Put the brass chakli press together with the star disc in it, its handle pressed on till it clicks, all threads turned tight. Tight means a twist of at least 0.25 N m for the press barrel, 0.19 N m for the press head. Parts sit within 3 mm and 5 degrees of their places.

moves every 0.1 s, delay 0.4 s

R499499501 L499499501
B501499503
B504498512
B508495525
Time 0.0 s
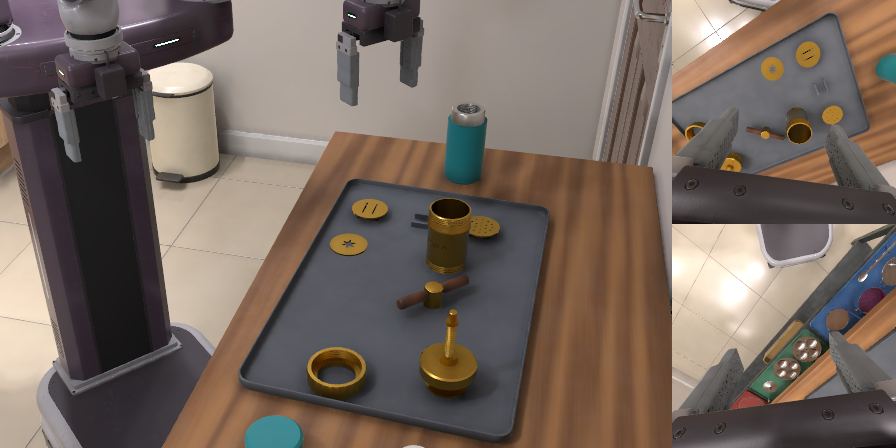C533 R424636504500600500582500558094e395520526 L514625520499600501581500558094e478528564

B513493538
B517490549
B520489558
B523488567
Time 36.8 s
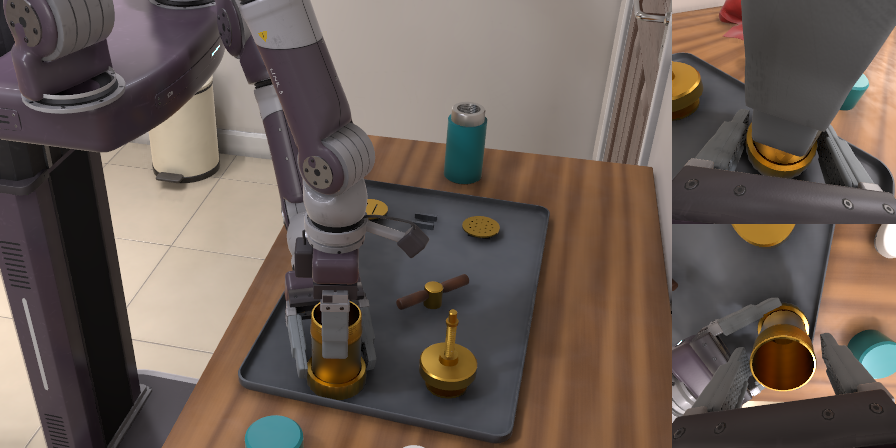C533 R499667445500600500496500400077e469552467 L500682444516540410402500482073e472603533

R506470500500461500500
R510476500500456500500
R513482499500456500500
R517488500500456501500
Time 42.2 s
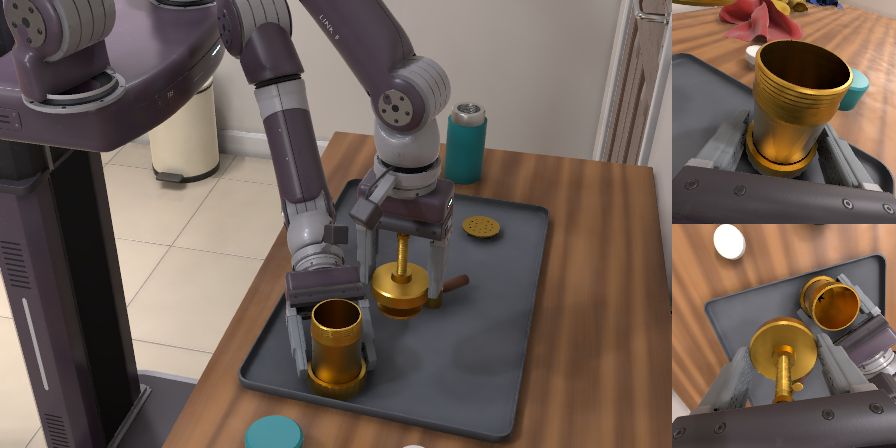C533 R516648443501600500402501522069e469545472 L500682443516540410402500482073e472603533

R476504503500464500500
R485501502500478500500
hold
hold
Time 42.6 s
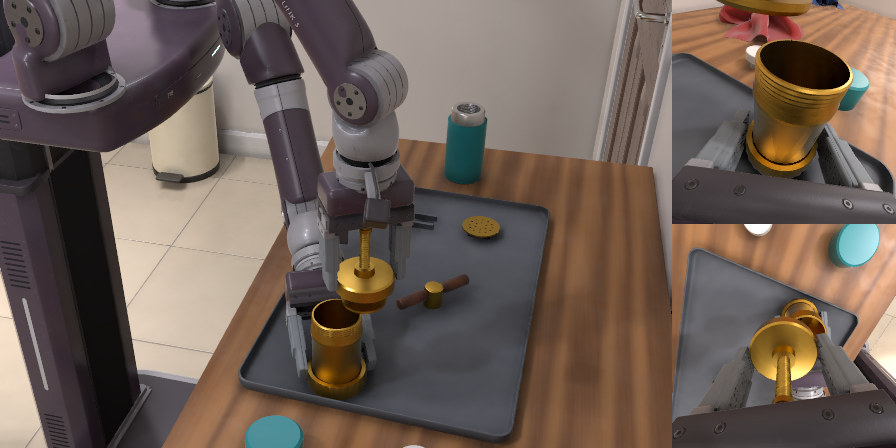C533 R504648444501600500408501460069e464540471 L500682443516540410402500482073e472603533

hold
hold
hold
R499498502
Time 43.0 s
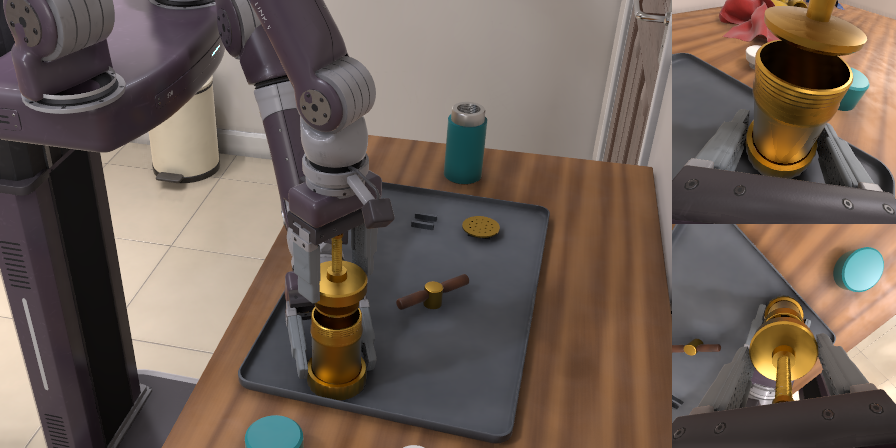C533 R499649444501600500422501437069e462539471 L500682443516540410402500482073e472603533

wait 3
R499506501
R499515501499499500500
R499518501
R499517502500500500500
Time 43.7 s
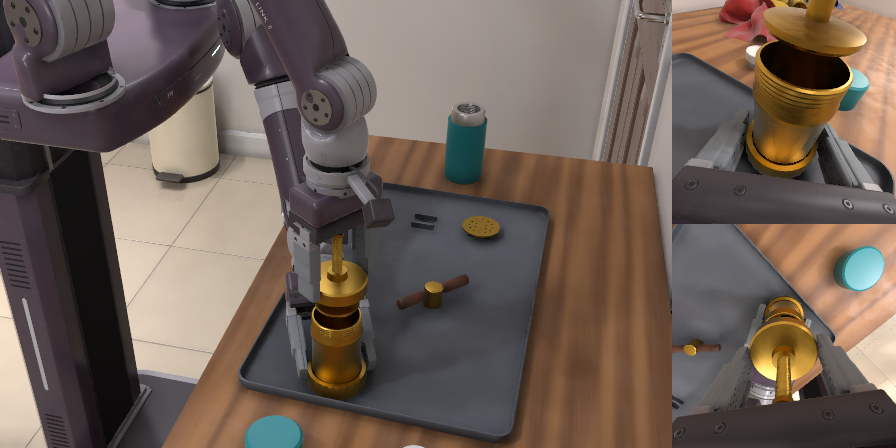C533 R499649445500600500422500438069e462539471 L500682443516540410402500482073e472603533

R499514501
R499511501500504500500
R499505502499523500500
R499501501499543500500
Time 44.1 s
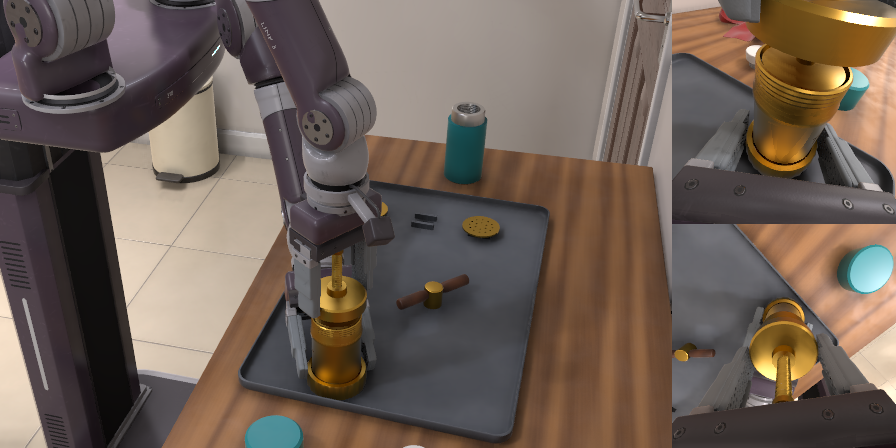C533 R499657445500600500422500437069e465544470 L500682443516540410402500482073e472603533

R500498501500554500500
R500498501500555500500
R500498501499555500500
R499498501500555500500
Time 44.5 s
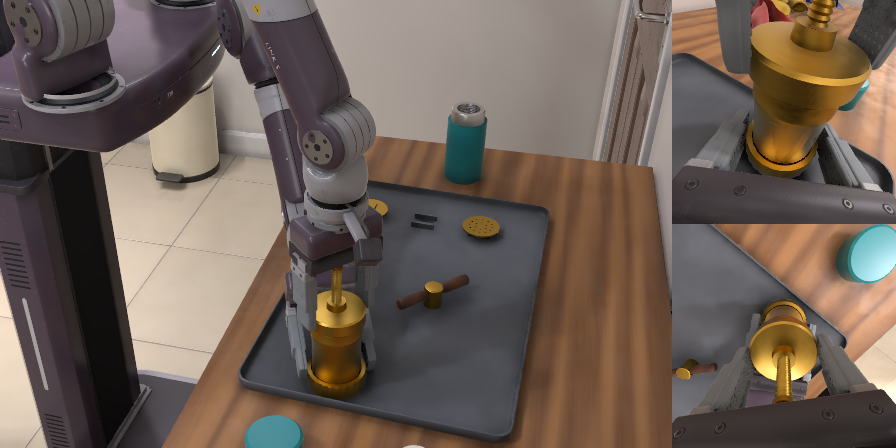C533 R499661445500600500406500465069e466547469 L500682443516540410402500482073e472603533

R499498500500555500500
R499498501500556500500
R499498501499556500500
R499498501500556500500
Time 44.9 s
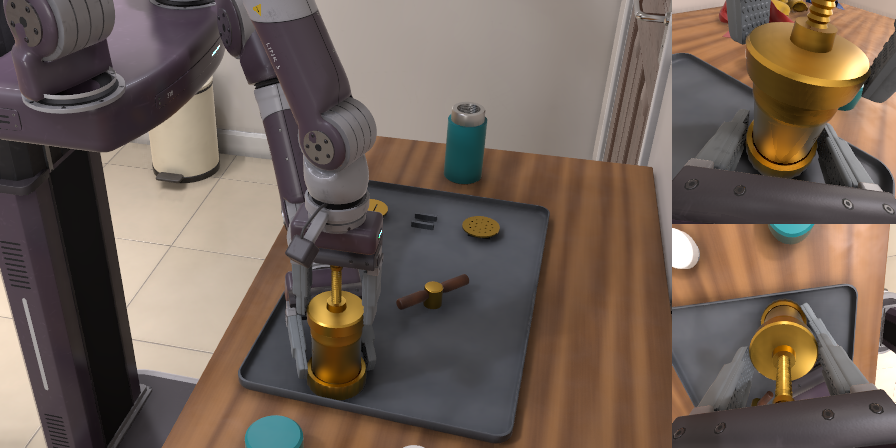C533 R499661445500600500406500535069e466547469 L500682443516540410402500482073e472603533

R499498501500556500500
R499498501499556500500
R499498501499555500500
R499498501499555499500
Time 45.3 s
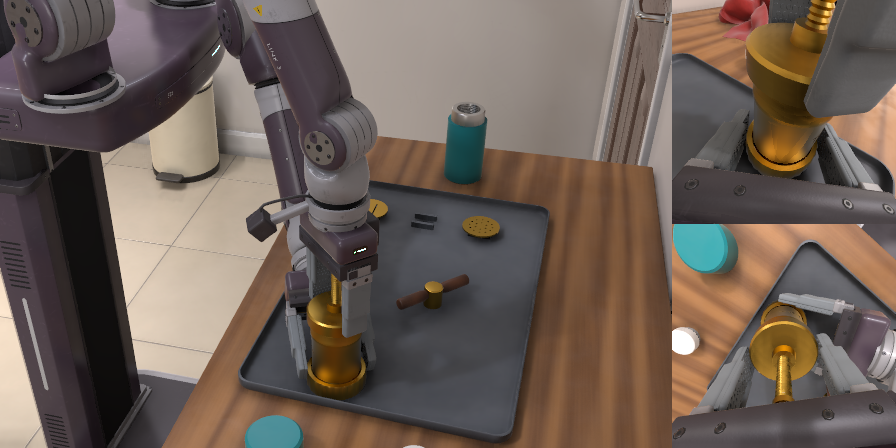C533 R500661445500600500461500592069e466547469 L500682443516540410402500482073e472603533

R499498501499556500500
R499498501500555500500
R499498501500555500500
R499498501500555500500
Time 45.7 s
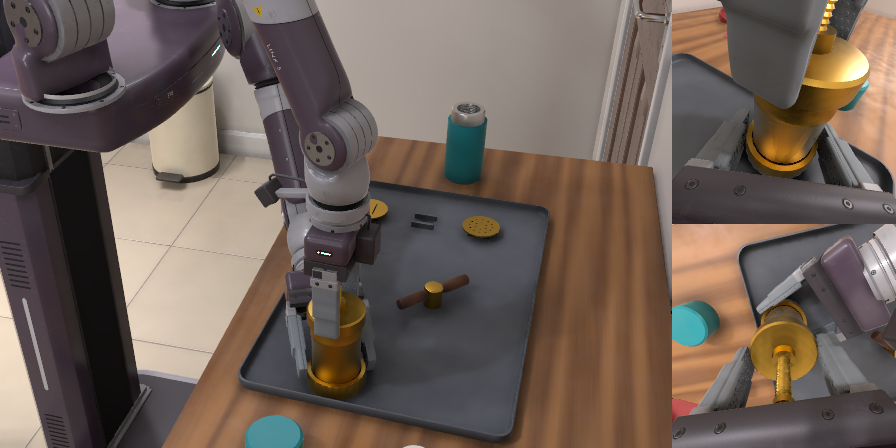C533 R500661445500600500541500591069e466547469 L500682443516540410402500482073e472603533

R499498502499555500500
R499498502499556500500
R499498502500556500500
R499498501500556500500
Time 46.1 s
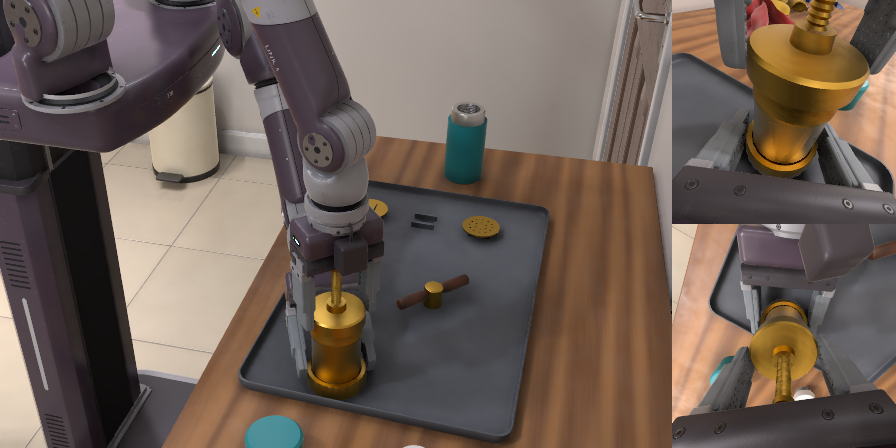C533 R499661444500600500597500523069e466547468 L500682443516540410402500482073e472603533

R499498502500555500500
R499498502500555500500
R499498502500556500500
R500498502500556500500
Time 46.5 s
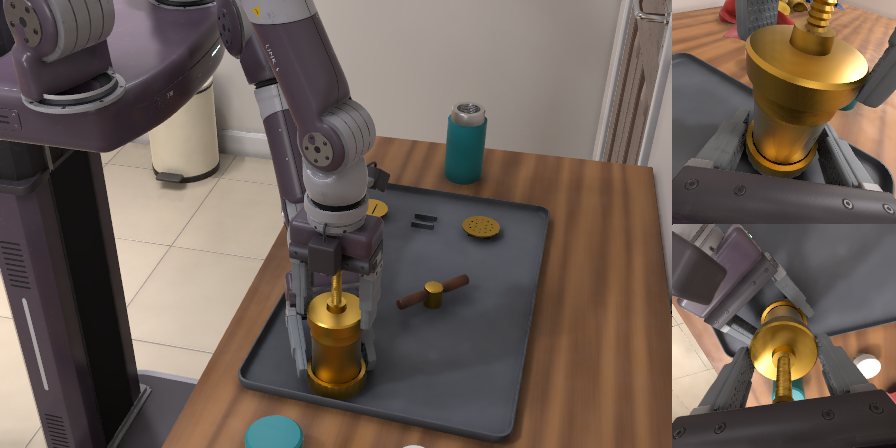C533 R499661444500600500583500445069e466547469 L500682443516540410402500482073e472603533

R500498502500556500500
R500498501500551500500
R500498501500533499500
R500498501500513500500
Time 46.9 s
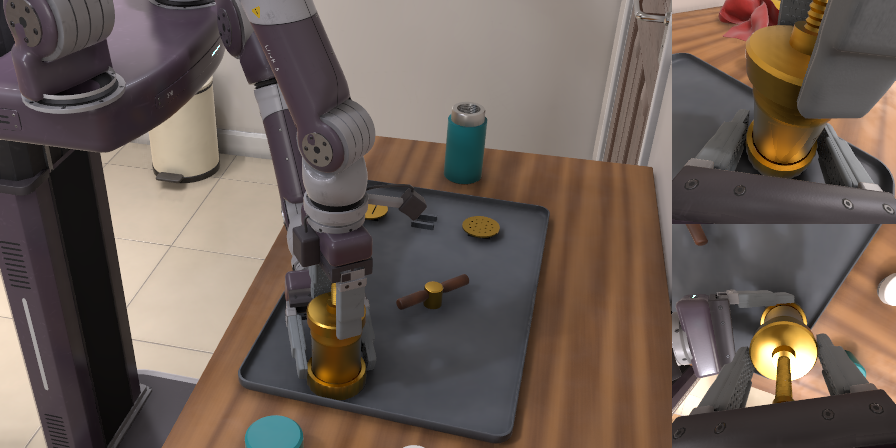C533 R499661445500600500516500401069e466547469 L500682443516540410402500482073e472603533

hold
hold
R500499501499500499512
hold
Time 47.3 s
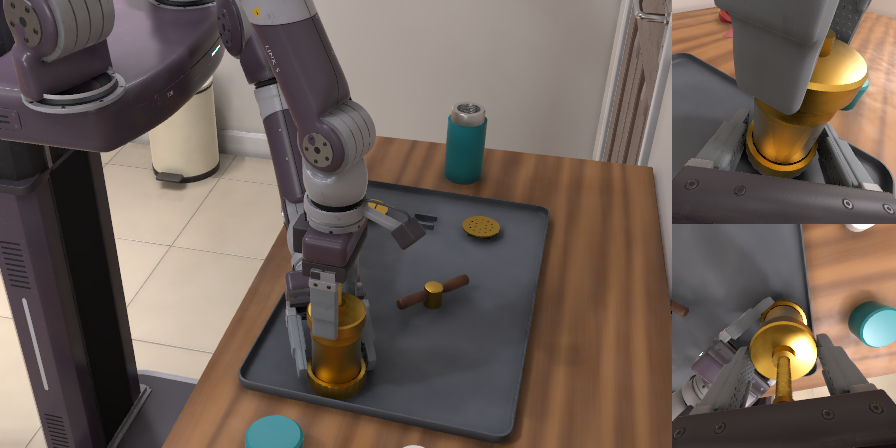C533 R499661445500600500467500405069e466547469 L500682443516540410402499482073e472603533

R500499501500500500500
hold
R498499501500496500500
R498498501500478500500
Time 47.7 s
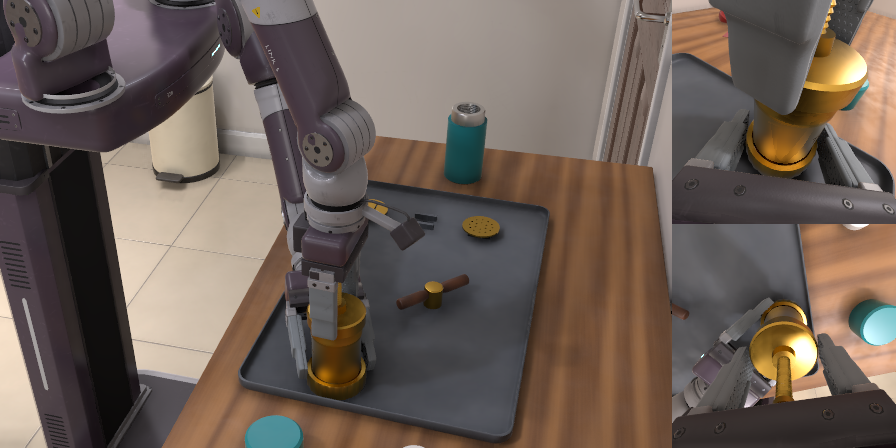C533 R499661445500600499467499406081e466547469 L500682443516540410402500482073e472603533

R499498501500459500500
R500499501500449500500
R500499502500447500500
R499499502500446500500
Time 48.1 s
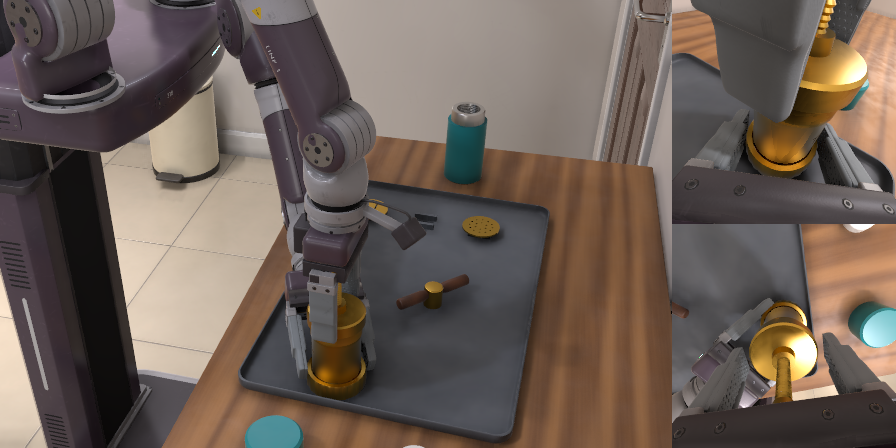C533 R499661445500600500480500402081e466547469 L500682443516540410402500482073e472603533

R499499501500446500500
R499499501500448500500
R499499501500448500500
R499499501500447500500
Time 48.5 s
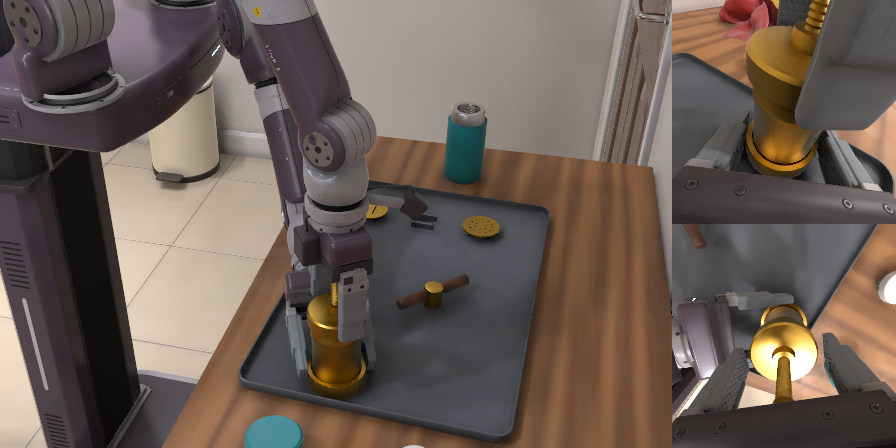C533 R499661445500600500544500410081e466547469 L500682443516540410402500482073e472603533

R500498501500447500500
R500498501500448500500
R499499501500447500500
R499499501500447501500
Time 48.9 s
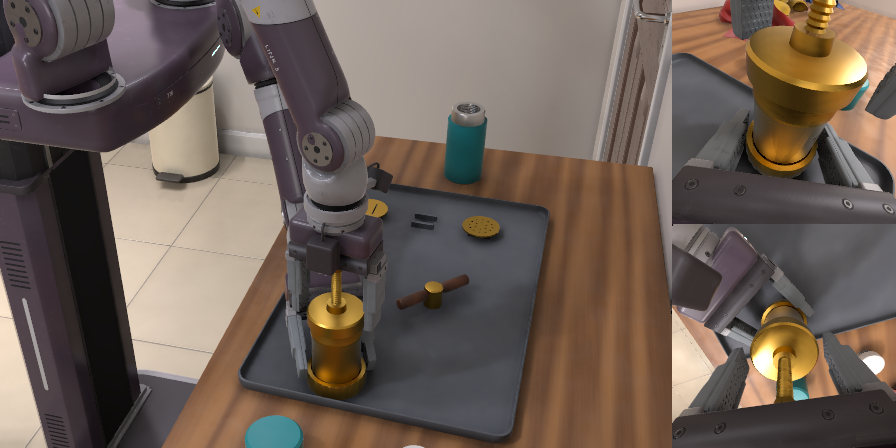C533 R499661445500600500597500477081e466547469 L500682443516540410402500482073e472603533

R499499501500447501500
R500499501500447500500
R499499501500447500500
R499498501500447500500
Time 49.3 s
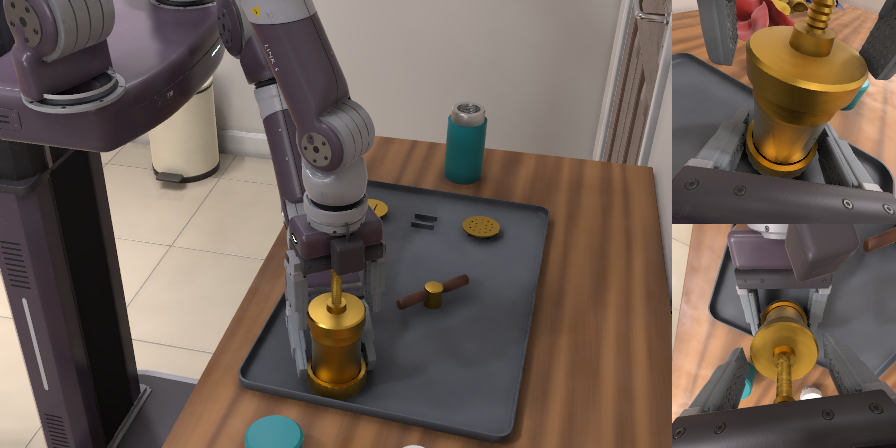C533 R499661445500600500586500552081e466547469 L500682443516540410402500482073e472603533

R499498502500450500500
R500499501500469500500
R500499501500489500500
hold
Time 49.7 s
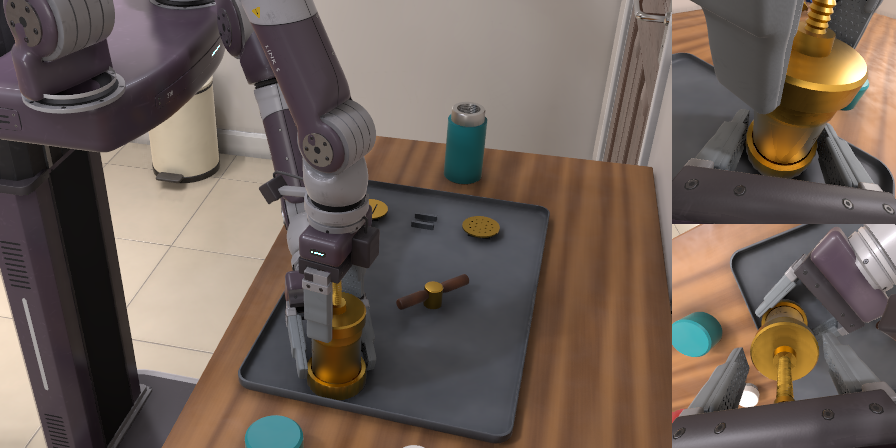C533 R499661445500600500524500597081e466547469 L500682444516540410402500482073e472603533

R499499501499500500460
R499499501499500500460
R499499502500500500460
R499499501500500500490
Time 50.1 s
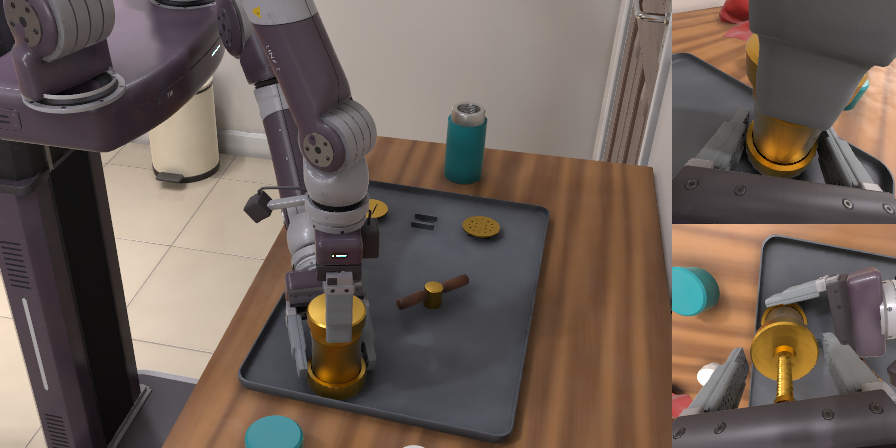C533 R499661445500600500496500600081e466547469 L500682444516540410402500482073e472603533

R499499501500504500490
R499499501500522500490
R499499501500541500500
R499499501500551500500
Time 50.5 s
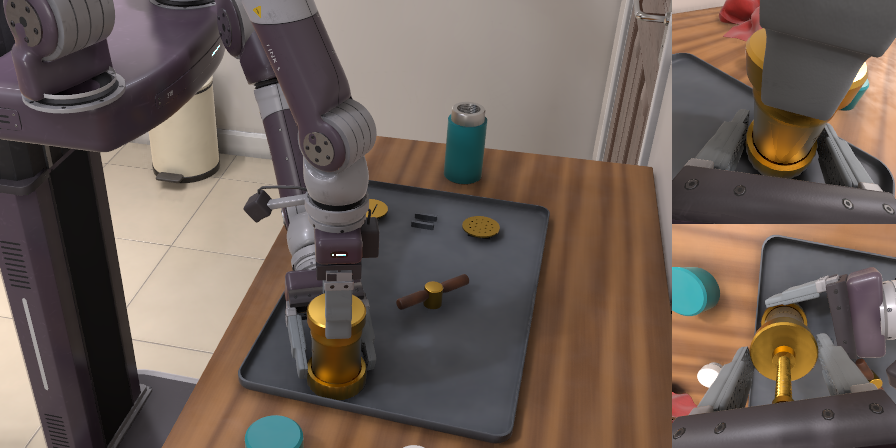C533 R499661445500600500496500600069e466547469 L500682444516540410402500482073e472603533

R499499501500553499500
R499499501500553499500
R499499501500553500500
R499499501500552500500
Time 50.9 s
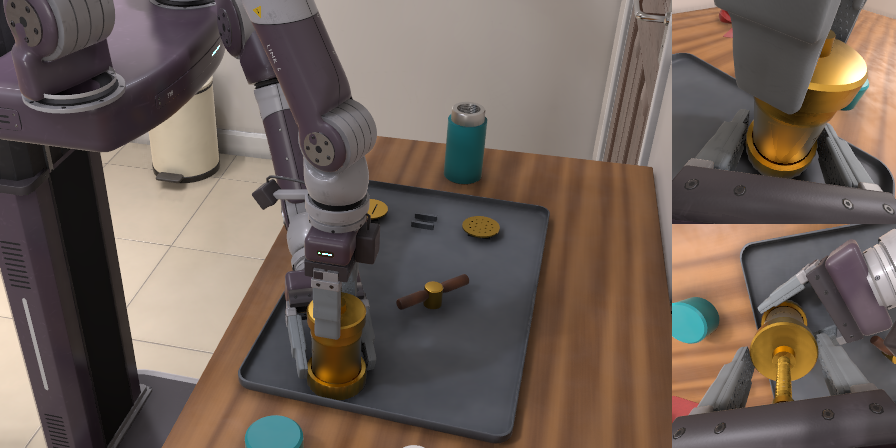C533 R499661445500600500536501593069e466547469 L500682444516540410402500482073e472603533

R499499501500553499500
R499499501500553499500
R499499501500554500500
R499500501500553500500
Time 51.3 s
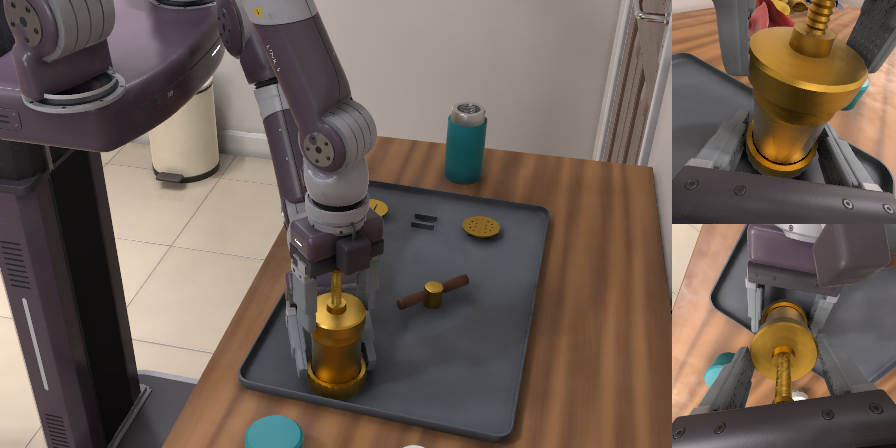C533 R499661445500600500595500532069e466547469 L500682443516540410402500482073e472603533

R499500501499553500500
R499500501499552500500
R499500501499553500500
R499500501499553499500
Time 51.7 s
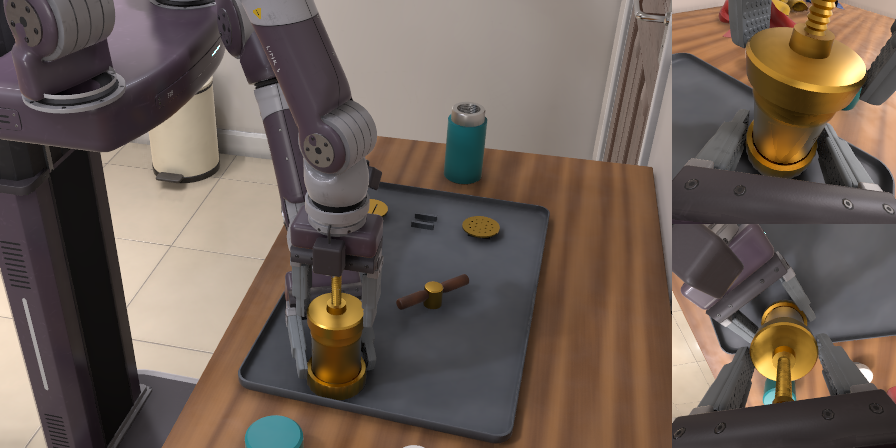C533 R499661445500600500590500456069e466548469 L500682443516540410402500482073e472603533

R499500501499554499500
R499500501499553500500
R499500501499550500500
R499500501499531500500
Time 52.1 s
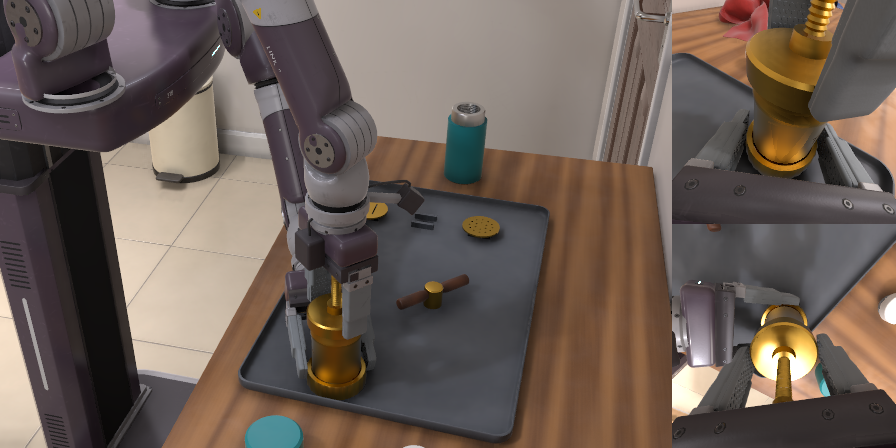C533 R499661445500600500533500406069e466548469 L500682443516540410402500482073e472603533

R499500501499511500500
hold
hold
R499500501499500500512
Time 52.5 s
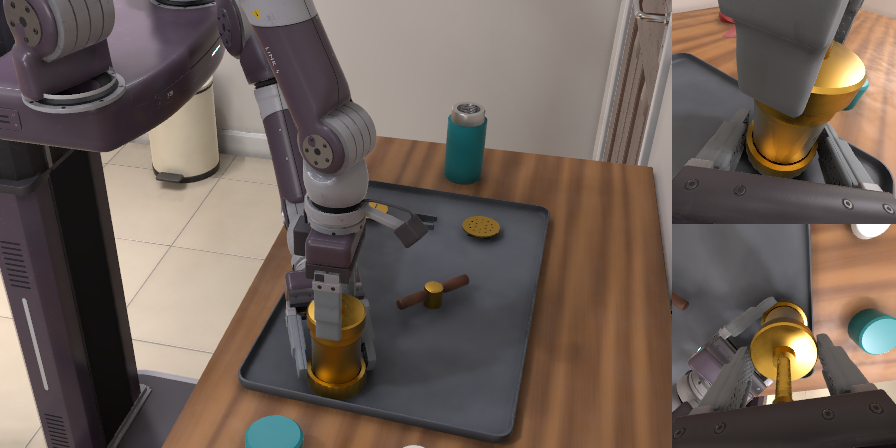C533 R499661445500600501469500405069e466548468 L500682443516540410402500482073e472603533

hold
R500499501
hold
R500499501500496500500
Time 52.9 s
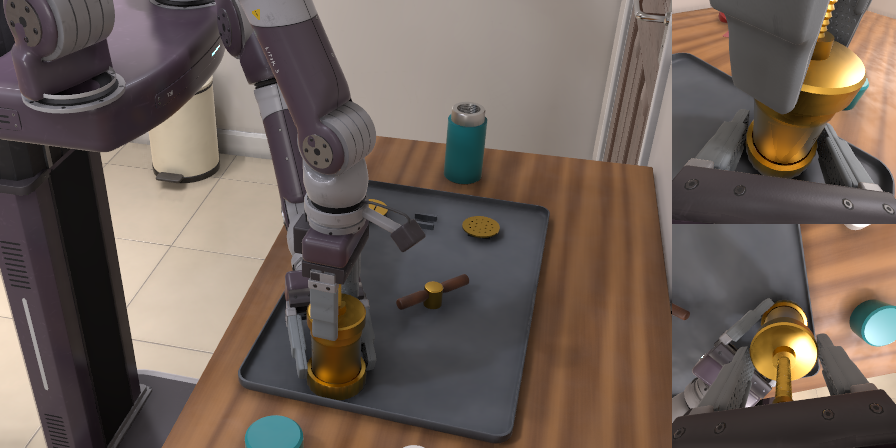C533 R499662445500600500467500406081e466548468 L500682443516540410402500482073e472603533

R499499501500478500500
R499499501500459500500
R499499501500450500500
R499498501500448500500
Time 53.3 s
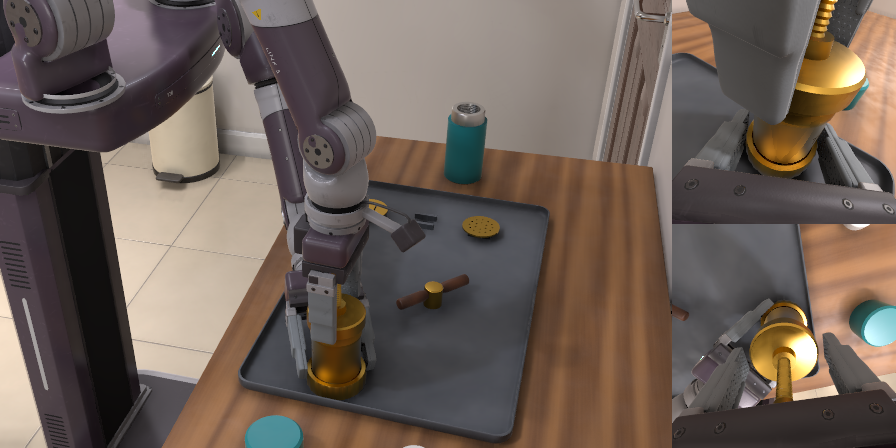C533 R499662445500600500469500405081e466548469 L500682443516540410402500482073e472603533

R499498501500449500500
R500499501500449500500
R500499501500448500500
R499499501500448500500
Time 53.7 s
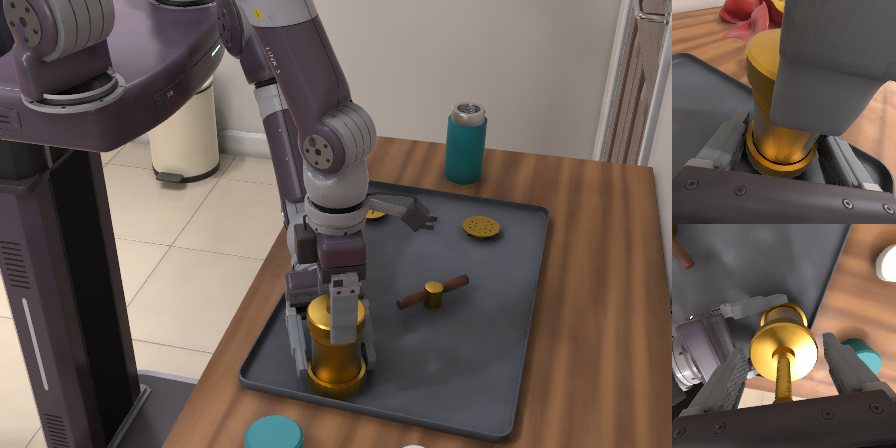C533 R499662445500600500525500403081e466548469 L500682443516540410402500482073e472603533

R499498501500448500500
R499499501500448500500
R499499501500449500500
R499499501500449500500
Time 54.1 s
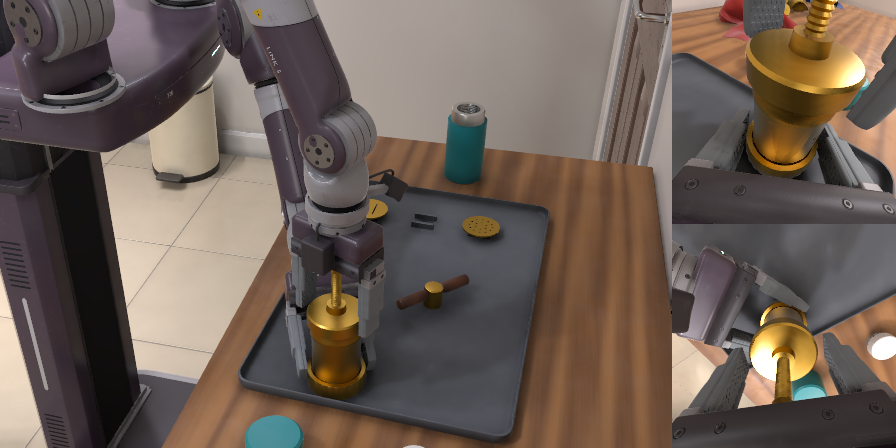C533 R499662445500600500590500455081e466548469 L500682444516540410402500482073e472603533

R499498501500448500500
R499499502500448500500
R500499502500449501500
R500499501500448501500
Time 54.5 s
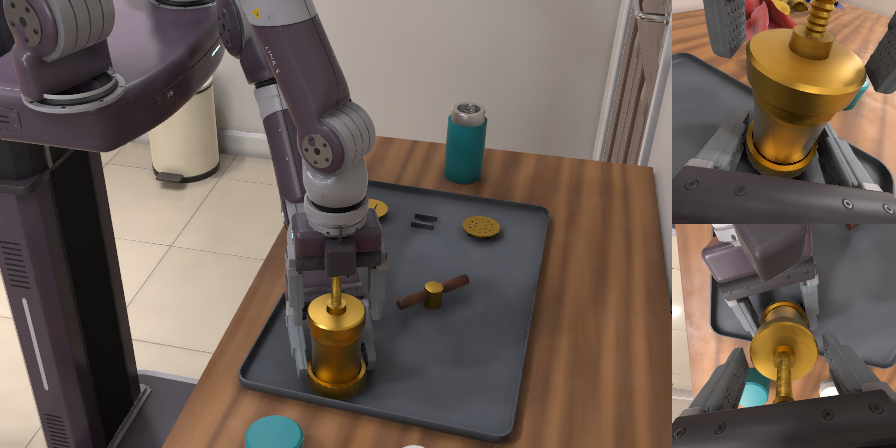C533 R499661444500600500598500520081e466548469 L500682444516540410402500482073e472603533

R499498501500448500500
R499498501500449500500
R499499501500449500500
R500499501500452500500
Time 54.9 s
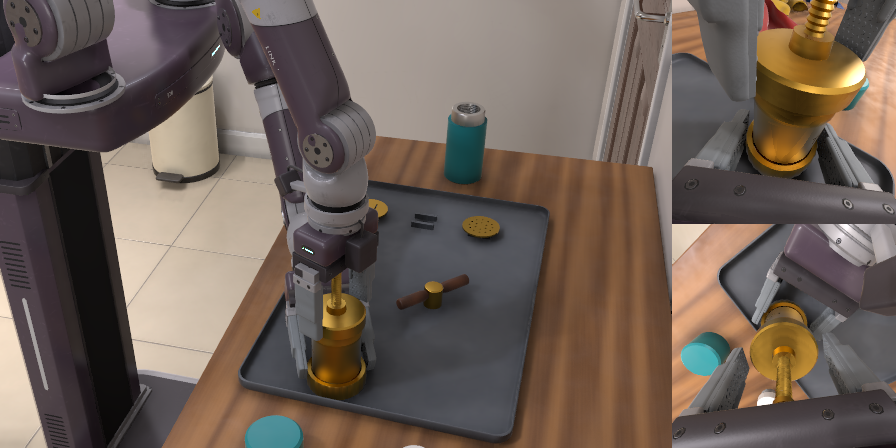C533 R499661445500600500557500582081e466548469 L500682444516540410402500482073e472603533

R499499501500469500500
hold
hold
R500499501500500500460
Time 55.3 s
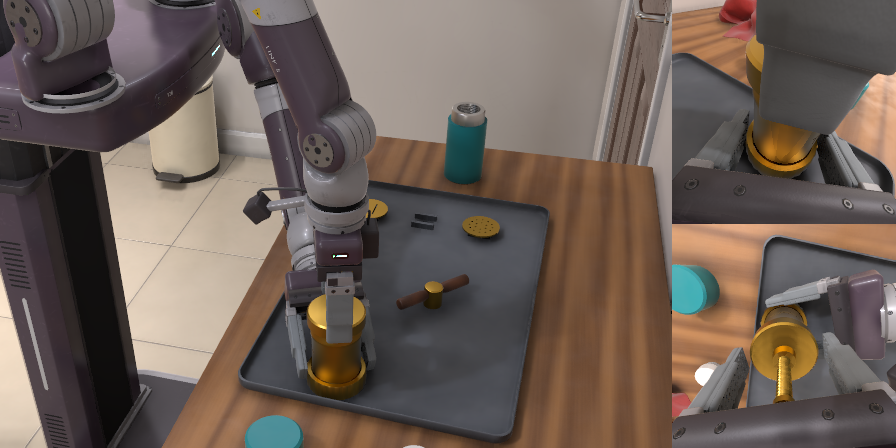C533 R499661445500600500477500597081e466548469 L500682444516540410402500482073e472603533

R500499501500500500460
R500498501499500500460
R500498501499500500490
R500499501500504499490
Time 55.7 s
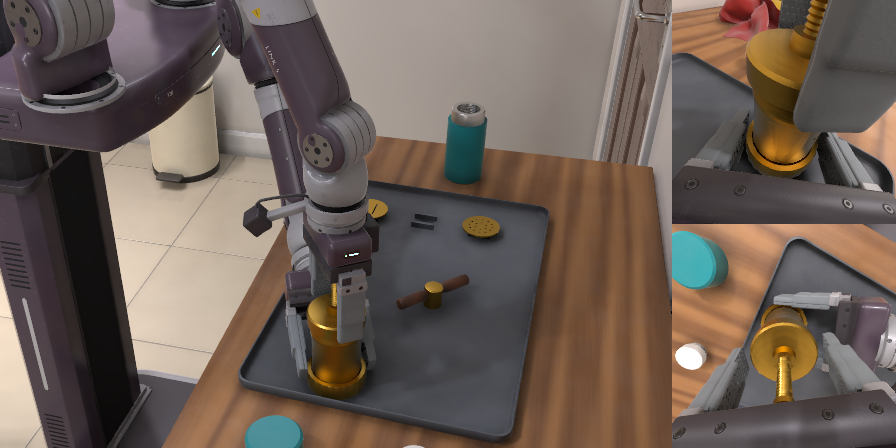C533 R499661445500600500467500594081e466548469 L500682444516540410402500482073e472603533

R499499501500522499490
R499499501499541500500
R500499501499550500500
R500499501499552500500
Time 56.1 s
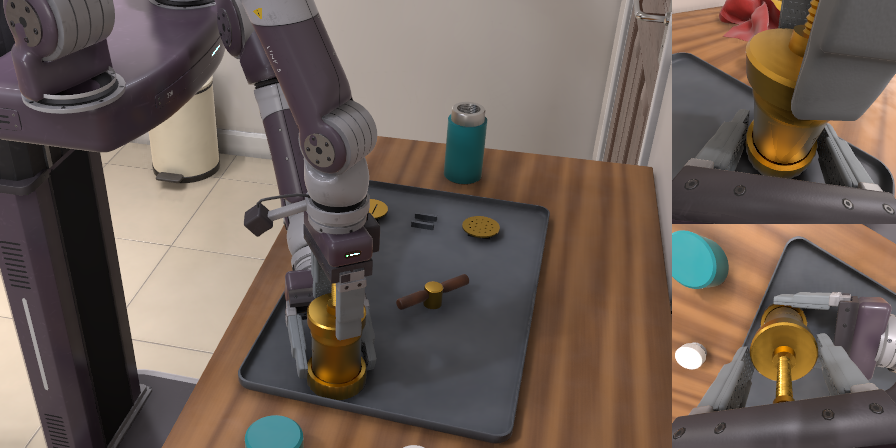C533 R499661445500600500469500595069e466548469 L500682444516540410402500482073e472603533

R499499501499551500500
R499499500499551500500
R499499500499552500500
R499499501499552500500
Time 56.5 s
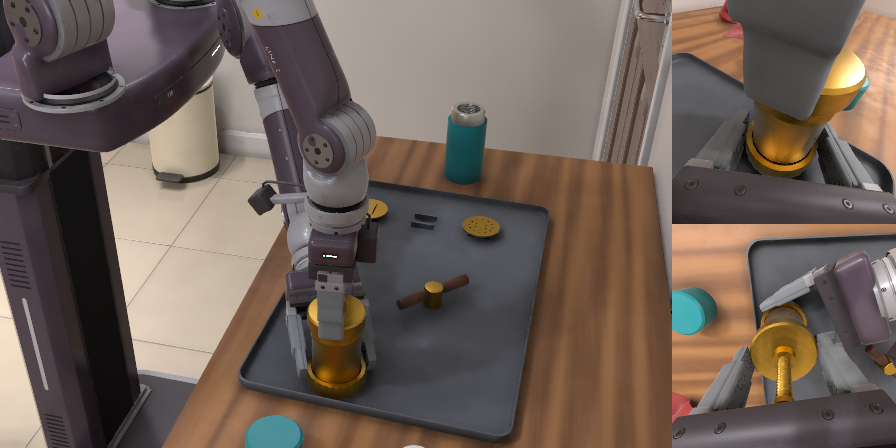C533 R499661445500600500535500594069e466548469 L500682444516540410402499482073e472603533

R499499501499553500500
R499499501499552500500
R499499501500551500500
R499499501500551500500
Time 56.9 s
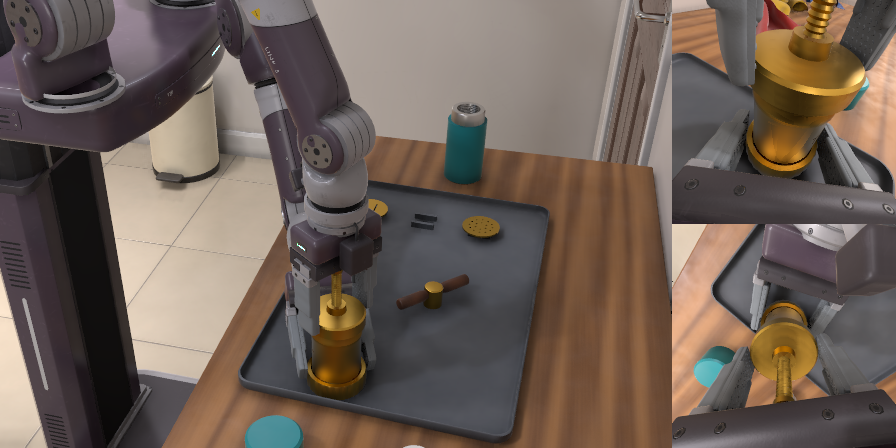C533 R499662445500600500585500553069e466548468 L500682444516540410402500482073e472603533

R499499501500552500500
R499499501500553500500
R499500501500552500500
R499500501500550500500
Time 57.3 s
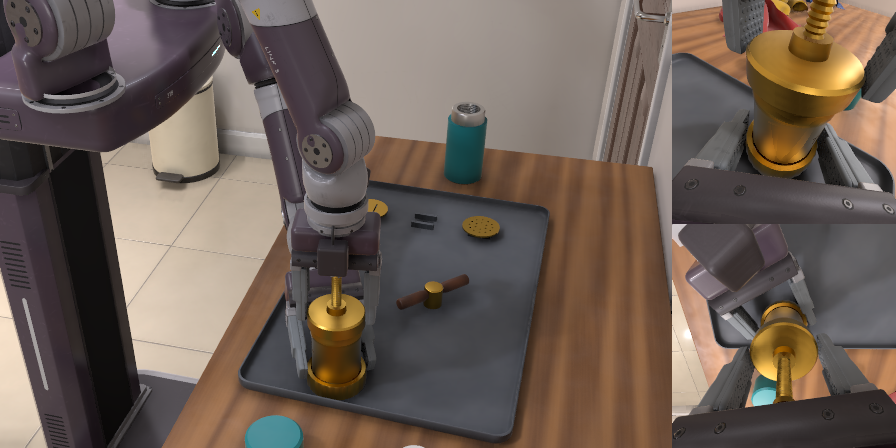C533 R499662445500600500596500470069e466548469 L500682443516540410402500482073e472603533

R499500501500545500500
R499500501500538500500
R499500501500529500500
R499500501500522500500
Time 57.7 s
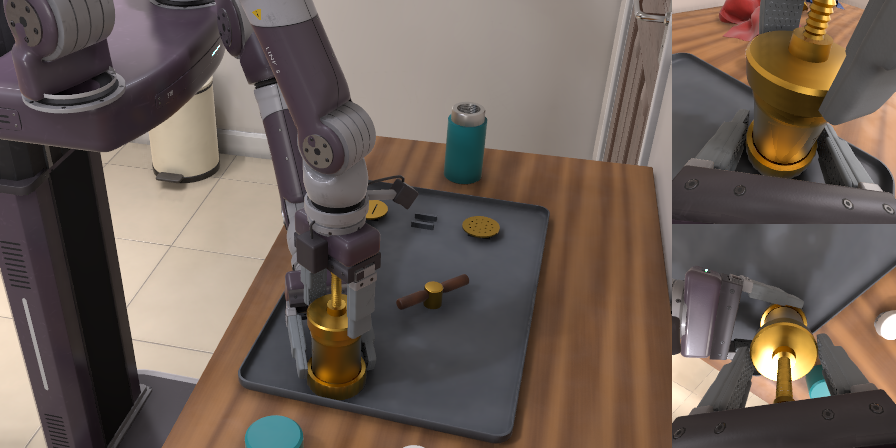C533 R499662445500600500548500412069e466548469 L500682443516540410402500482073e472603533

R499500501500515500500
R499500501500511500500
hold
hold
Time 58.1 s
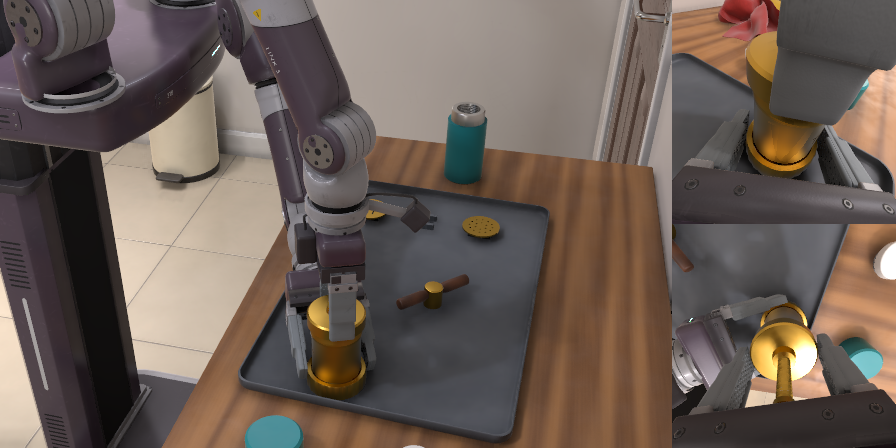C533 R499662445500600500507500400069e466548469 L500682443516540410401500483073e472603533

hold
R499499501500503500518
hold
hold
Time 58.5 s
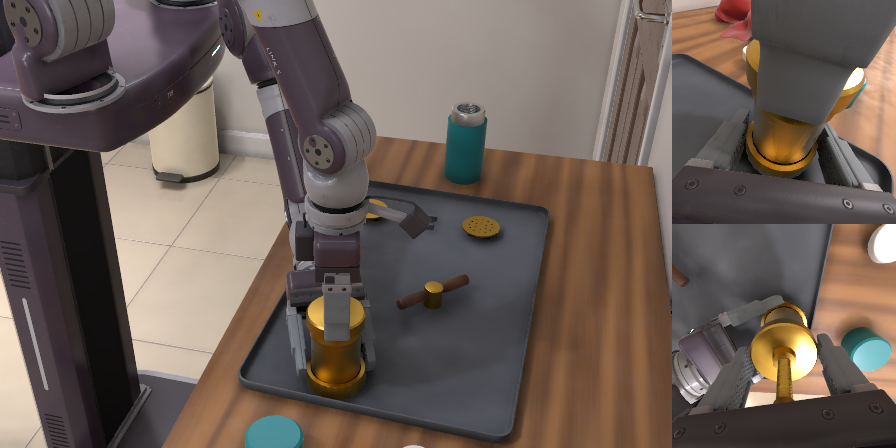C533 R499662445500600500499500400069e466548469 L499682443514540409401500485073e472603533

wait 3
R501493501
R503483502500499500500
R512475505500496500494
R525473510500493500500
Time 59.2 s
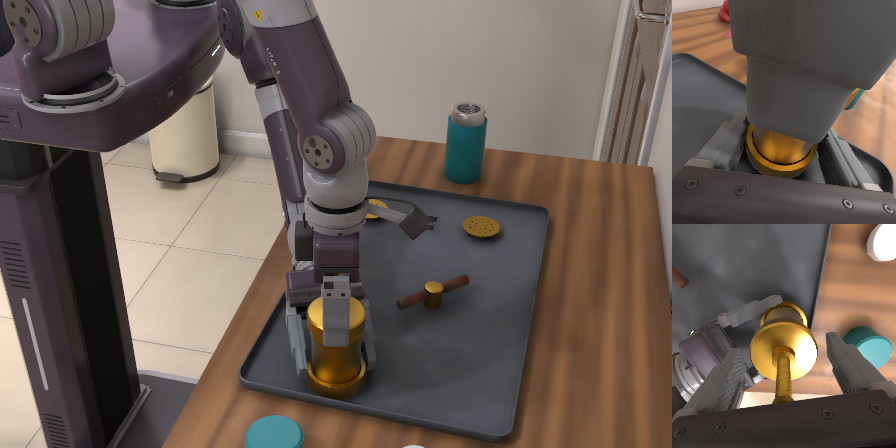C533 R499662445500600500497500400088e466548469 L500682444516540410402500482073e472603533

R537475513500491500493
R542479514500490500500
R543485518500489500493
R542494524500488499500
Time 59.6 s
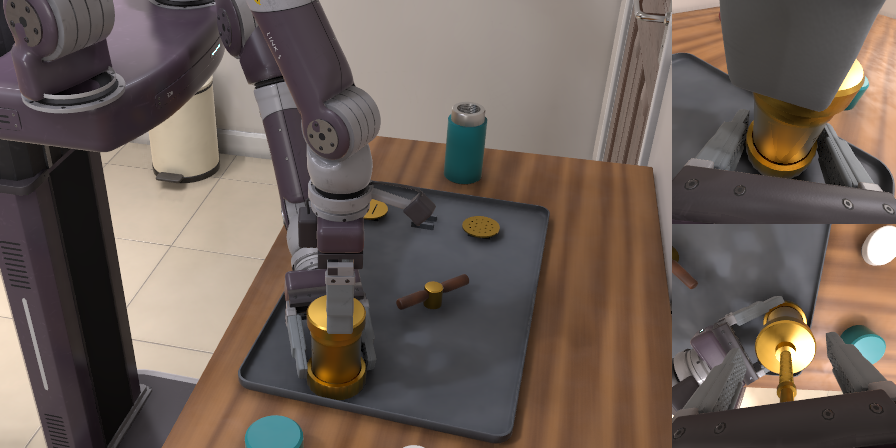C533 R503655446500600500501500400082e466544472 L500682444516540410402500482073e472603533

R534507530500487499493
R522521534500488499500
R513531536500488500495
R508535535500489499500
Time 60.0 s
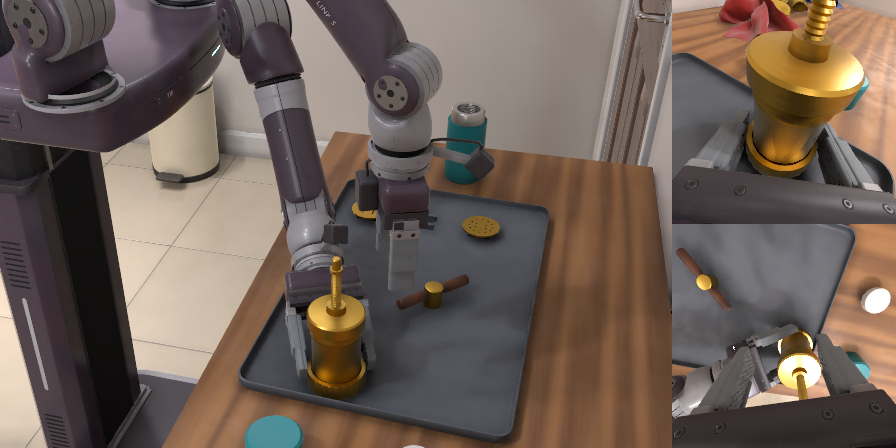C533 R518647451499600500514500401069e472545476 L500682444516540410402500482073e472603533

R506537536500489499494
R505536535500490499500
R505534532501491499497
R504527526501492499500
